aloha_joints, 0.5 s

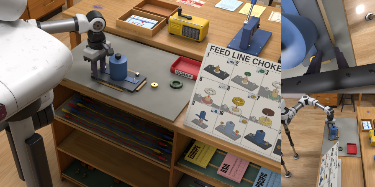R joints -74 96 89 108 84 89 57, 691 162 49, 0 -1 -100, -100 1 0, 34. Torso joints 475. Base. Camera -223 -704 929, 64 46 -62, 59 -80 2
[-1.294, 1.679, 1.555, 1.882, 1.459, 1.545, 0.994, 0.31, 0.475, 0.000, 0.000, 0.000]

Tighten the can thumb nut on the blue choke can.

[-1.269, 1.677, 1.567, 1.759, 1.469, 1.550, 1.083, 0.32, 0.475, 0.000, 0.000, 0.001]
